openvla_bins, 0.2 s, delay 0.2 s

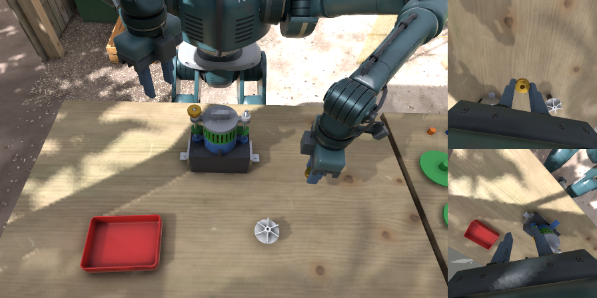R -127 -128 571, -2 59 81, 60 -64 48, 42. L 189 48 620, -2 57 82, -16 81 -57, 28. Base. Camera 640, 2 -58 -81

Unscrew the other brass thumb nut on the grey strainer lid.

138 129 127 126 180 199 96 137 149 146 128 128 128 41 128 128 128
